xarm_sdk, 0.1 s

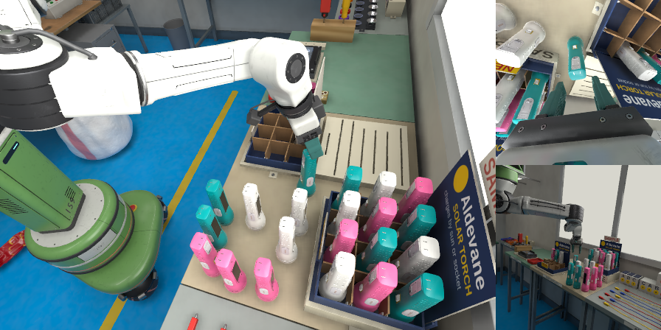R 906 -207 173, 31 4 -95, -13 99 0, 51. Base. Camera 786 -618 630, -5 63 -78, 99 -6 -11
arm.set_servo_cartesian([906.3, -206.9, 172.7, -179.9, 18.3, -172.3])
arm.set_gripper_position(457)
base.move(0.0, 0.0, 0.0)

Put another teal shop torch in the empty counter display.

arm.set_servo_cartesian([906.7, -206.6, 169.4, -179.9, 18.3, -172.3])
